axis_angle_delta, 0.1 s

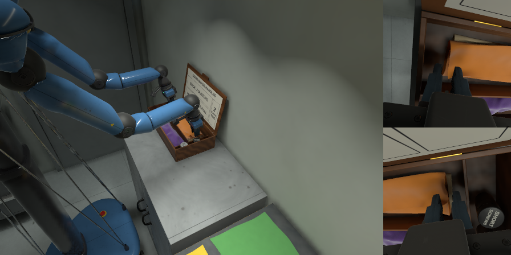R 655 -120 69, 20 15 -97, -2 -99 -15, 19. L 656 136 70, 18 -17 -97, -8 -98 16, 19. Base. Camera 174 -903 880, 38 66 -65, 86 -50 0

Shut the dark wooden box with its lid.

right position: -0.6 0.1 2.3; rotation: -0.32 -0.95 0.02 0.4; gripper: 1.6
left position: -0.6 0.0 2.3; rotation: 0.34 -0.94 0.00 0.9; gripper: 1.6
base: 0.0 0.0 0.0
